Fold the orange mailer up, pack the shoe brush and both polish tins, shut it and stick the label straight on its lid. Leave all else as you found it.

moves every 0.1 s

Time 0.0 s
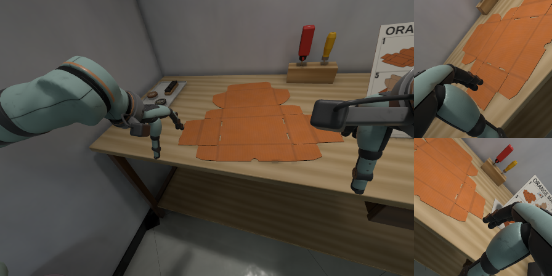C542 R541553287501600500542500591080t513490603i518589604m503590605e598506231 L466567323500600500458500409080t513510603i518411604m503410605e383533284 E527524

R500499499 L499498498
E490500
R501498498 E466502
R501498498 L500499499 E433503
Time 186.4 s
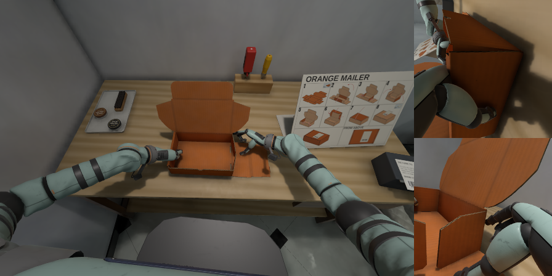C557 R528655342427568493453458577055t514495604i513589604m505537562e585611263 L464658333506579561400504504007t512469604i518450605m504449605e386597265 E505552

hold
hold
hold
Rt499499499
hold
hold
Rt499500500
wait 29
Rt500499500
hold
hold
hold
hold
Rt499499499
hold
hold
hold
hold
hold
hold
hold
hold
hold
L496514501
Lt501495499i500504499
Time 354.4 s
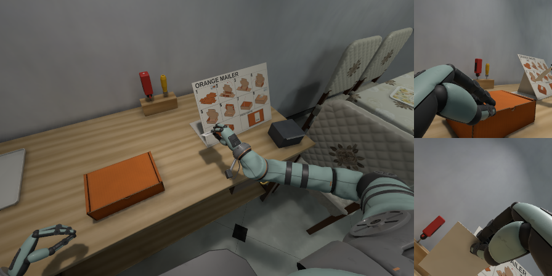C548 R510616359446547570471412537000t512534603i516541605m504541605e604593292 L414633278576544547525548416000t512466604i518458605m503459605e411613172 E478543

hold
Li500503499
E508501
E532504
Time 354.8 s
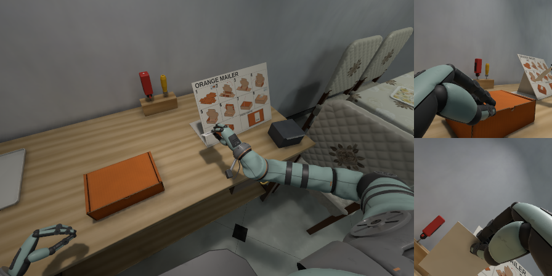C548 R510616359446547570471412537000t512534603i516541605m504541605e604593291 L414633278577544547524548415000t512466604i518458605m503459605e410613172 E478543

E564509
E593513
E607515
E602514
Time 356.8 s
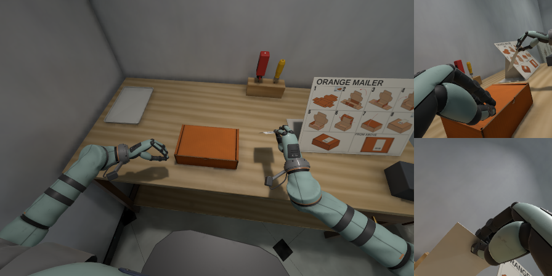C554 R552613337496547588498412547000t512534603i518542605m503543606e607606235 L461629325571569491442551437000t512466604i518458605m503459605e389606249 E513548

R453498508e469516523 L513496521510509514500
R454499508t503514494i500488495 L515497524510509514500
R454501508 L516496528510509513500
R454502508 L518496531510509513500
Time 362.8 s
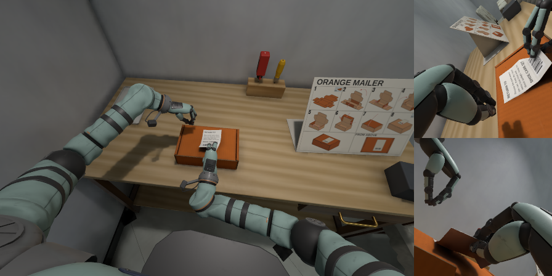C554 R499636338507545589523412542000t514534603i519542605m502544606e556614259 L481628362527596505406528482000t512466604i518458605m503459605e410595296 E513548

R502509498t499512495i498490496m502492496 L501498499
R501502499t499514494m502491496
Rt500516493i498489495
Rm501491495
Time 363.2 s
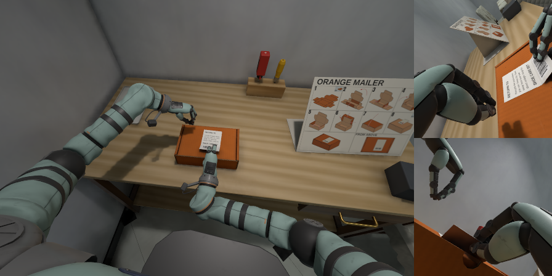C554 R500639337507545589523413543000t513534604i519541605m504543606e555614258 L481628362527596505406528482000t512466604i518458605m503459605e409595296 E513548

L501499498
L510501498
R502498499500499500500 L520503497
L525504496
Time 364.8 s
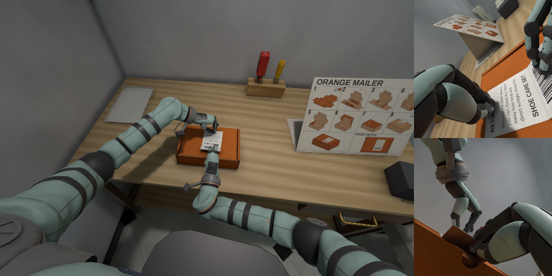C554 R501639338504545589522413543000t513534604i519541605m503543606e557614260 L502640360528596505406528483000t512462603i517457606m504460604e425601299 E513548

hold
R501497500t502513494i498491496m501493496 Lm500504498
R501495501t501505498i499497499m500497499
R502495501t500499500i500501500m500501500
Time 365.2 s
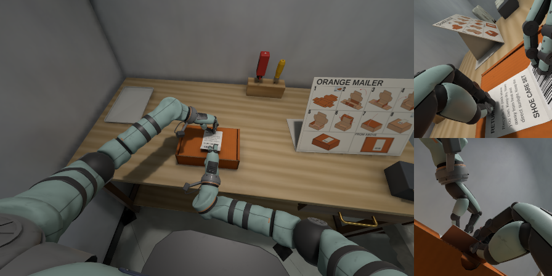C554 R501638338504545589522413543000t513533604i520540605m504543606e558614260 L502640360528596505406528483000t512462602i517458605m504461604e425601298 E513548

R502495501 Lt503487494
R502495501t500499500i500504501m500502500
R502495502t500499500i500505501m500503500
R502495502t499497500i501509501m500507500
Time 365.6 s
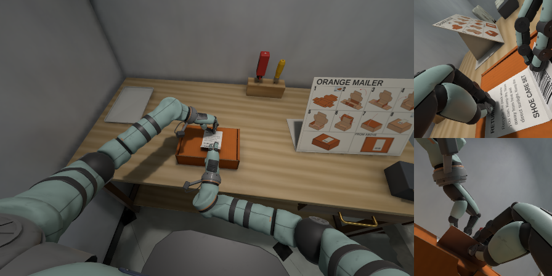C554 R501637339504545589522413543001t514530604i519541605m503545606e558613260 L502640360528596505406528483000t512461602i517458605m504461604e425601298 E513548

R502495501t499489500i500517500m500512500
R503495501t499482499i500520500m500513499
R503495502t499480498i499516498m500513499
R502495502t499483498
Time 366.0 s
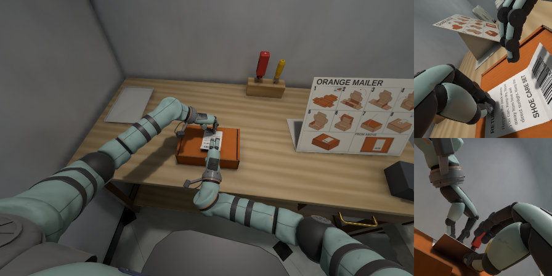C554 R502635339504545589522413543032t513514604i519559606m503559605e559613261 L502640360528596505406528483000t512461602i517458605m504461604e425601299 E513548

R501496502t499488499i499504500m500505500
R501497500t499494499
Rt500497500
R500499495t500499500
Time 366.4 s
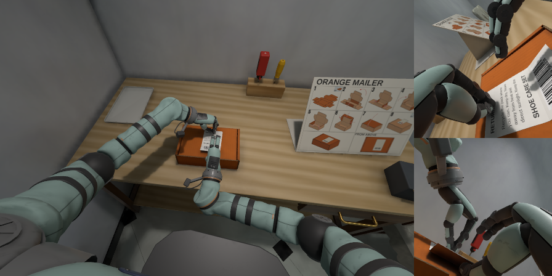C554 R502634340504545589522413543045t513506603i518564605m503564605e560613261 L502640360528596505406528483000t512461602i517458605m504461604e425601298 E513548

R500499491t500501500
R499498488t499501501
R498497486t499502500
R500499489t499503501
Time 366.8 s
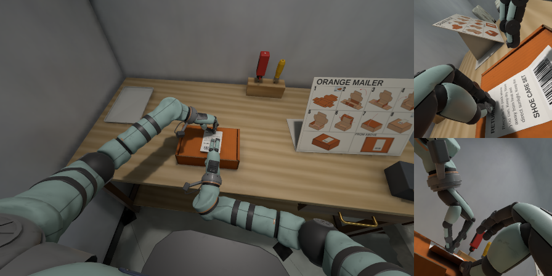C554 R501634336504545589522413543043t512508604i518564606m503564605e560614259 L502640360527596505406528483000t512461602i517458605m504461603e425601298 E513548

R500499491t500506501
Rt500506501
hold
hold
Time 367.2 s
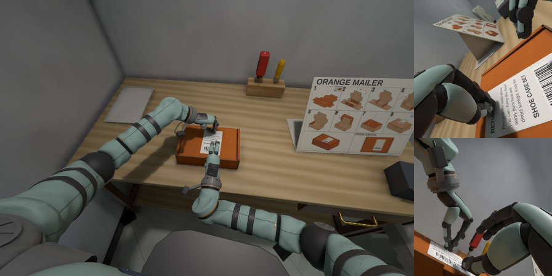C554 R501634333504545589522413543037t512514605i518564606m503564605e561615258 L502640360528596505406528483000t512461602i517458605m504461603e425601298 E513548

hold
hold
hold
R501500500
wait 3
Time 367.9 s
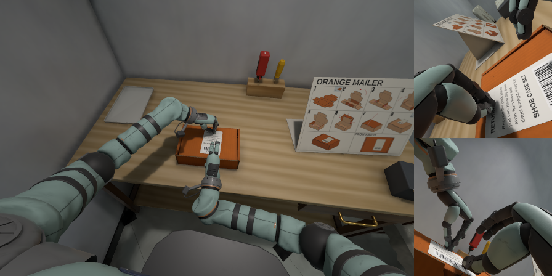C554 R501634333504545589522413543036t512515605i518564606m503564605e561615258 L502640360528596505406528483000t512461602i517458605m504461603e425601298 E513548

R507494494e510499500
R514489488e520499498
R516489490499497499500
R515492495498495498500 L500504498
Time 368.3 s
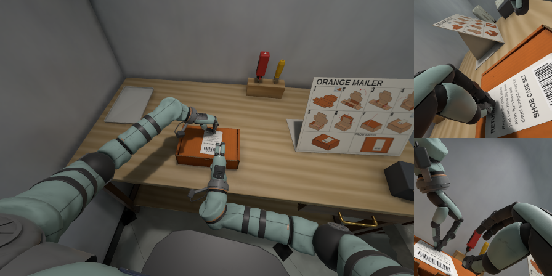C554 R506630330502547588520413545036t512515605i518564606m503564605e568615257 L502640360528596505406528483000t512461602i517458605m504461603e425601298 E513548

R514493498497493497500 L500497495
R512494499496492497500 L499489489
R511494499496491497500 L498487481
R511493497496491497500 L496492474
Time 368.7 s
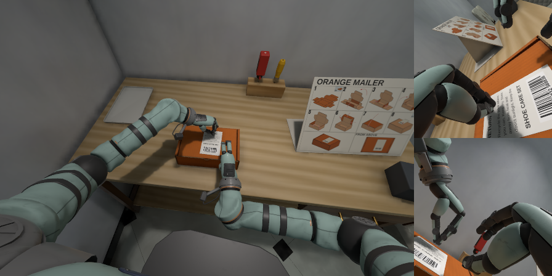C554 R511628328493552585510415553036t512515605i518563606m503564605e580610258 L501637354527596505405527482000t512462602i517458605m504460604e420601295 E513548

R512493497496491497500 L497501478
R512494499496491497500 L499508486
R512495500496491497500 L500510494500500500500
R512495500496491497500e523477509 L500509498
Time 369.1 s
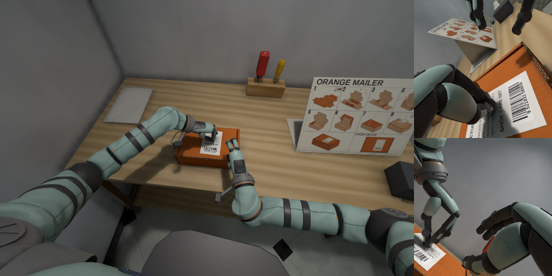C554 R516627328485558580498419558036t512515605i518563606m503564605e592602261 L501640349527596505406528482000t512462602i517458605m504461604e417604292 E513548

R512495500496491497500e522475509 L500505499
R512495500496491497500e521476507 L500502498t503488495i499512495
R512496500496491497500e521475506 L499495494t503487494i499513494
R512496500495491497500 L499488489
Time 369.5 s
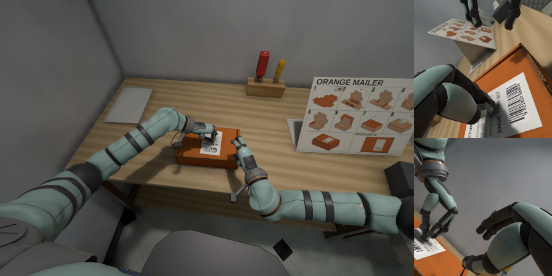C554 R520625328477564574486423562036t512515605i518563606m503564605e601592264 L500639347527596505405527482000t511462603i516458605m504461604e416604291 E513548

R512495500495491497500 L498487482
R513494500496491497500 L497493477
R513495500496491497500 L497502480
R512496501496491497500 L498508488
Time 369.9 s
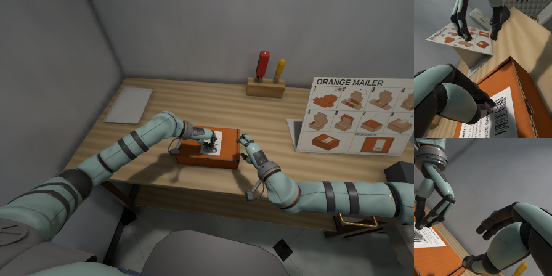C554 R526624329471569566474428564036t512515605i518563606m503564605e609580266 L499638340527596506406528482000t511462603i516458605m504460604e411605288 E513548

R513496502495491497500 L500510495
R513496502495491496500 L500509498
R513497502496491496500e509474502 L500505499t503490495i501511495m500503498
R513497502496492497500 Lt503491497i501510496m500502499
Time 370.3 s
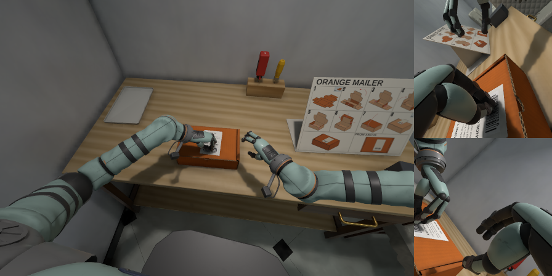C554 R531623329466575557461434564036t512515605i518563606m503564605e614569266 L499641339527596505406528482000t512461602i519459605m503460604e412606286 E513548

R508498502497495498500 Lt503487494i499513494m500504498
hold
Lm501504498
hold
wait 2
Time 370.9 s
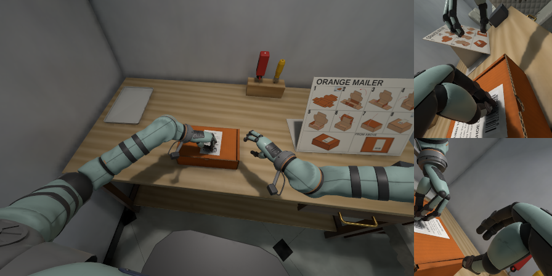C554 R533623330466577554459436565036t512515605i518563606m503564605e615566266 L499641339527596506406528482000t512461602i518459605m504461603e412606286 E513548

R499498499
R498498499
hold
hold
hold
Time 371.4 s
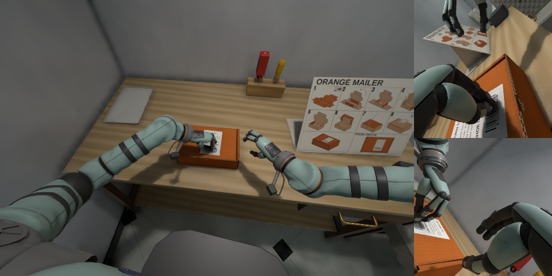C554 R532623330466577554459436565036t512515605i518563606m503564605e615566266 L499641339527596506406528482000t512461602i518459605m504461603e412606286 E513548

L500489498t503491496i499509496m500501499
L499477499t502505501i500495501m499490502
L494472501t501521503i500480502m499477503
L489473501t500526502i500480500m500475502
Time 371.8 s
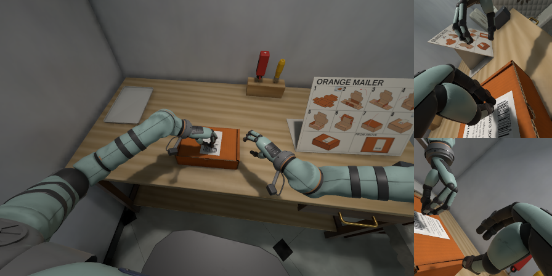C554 R532623329466577554459436565036t512515605i518563606m503564605e615566266 L498633339527596505405527482002t513466603i519453606m503451605e409603288 E513548

L482478502i499482499m500484500e488490501
L477483504t500511500e486491498
L474488505e485491498
L473490506
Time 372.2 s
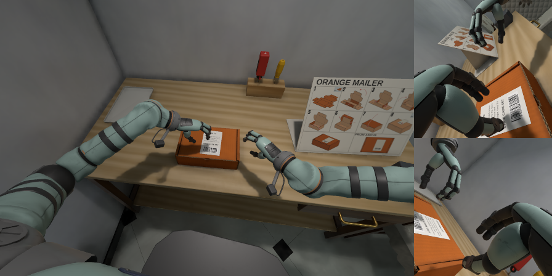C554 R532623329466577554459436565036t512515605i518563606m503564605e615566266 L489626341527596505405527482039t513487604i518435605m503435605e402598288 E513548

L472491506
L472493505
L472494505
L474495505
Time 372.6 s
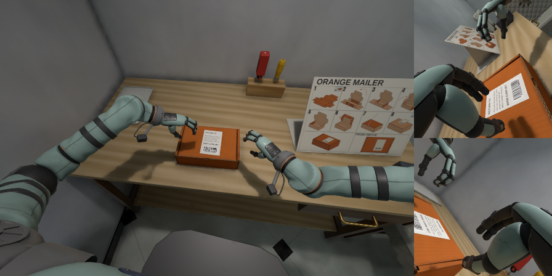C554 R532623329466577554459436565036t512515605i518563606m503564605e615566266 L477623344527596505406528482040t513487604i518435605m503435605e395594285 E513548

L484497503
hold
L500499499
hold
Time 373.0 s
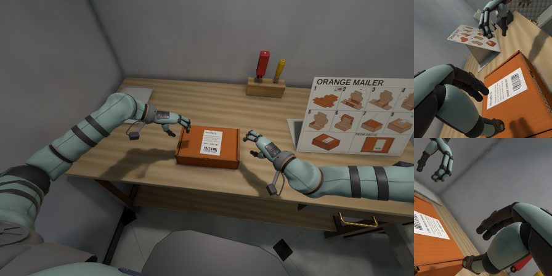C554 R532623329466577554459436565036t512515605i518563606m503564605e615566266 L472623345527596505405528482040t513487605i518435605m503435605e394593284 E513548

hold
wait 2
L500498498
hold
hold
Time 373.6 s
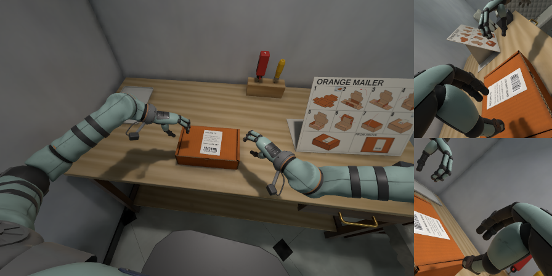C554 R532623329466577554459436565036t512515605i518563606m503564605e615566266 L472623345527596505405527482040t513487605i518435605m503435605e393593284 E513548

hold
hold
hold
hold
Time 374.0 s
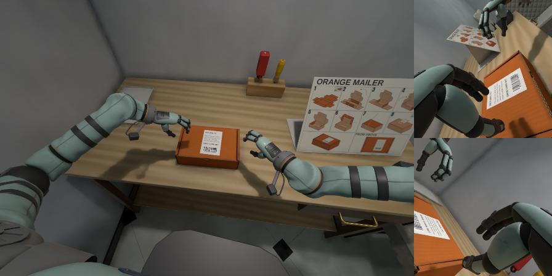C554 R532623329466577554459436565036t512515605i518563606m503564605e615566266 L472623345527596505405527482040t513487605i518435605m503435605e393593284 E513548

hold
hold
hold
hold
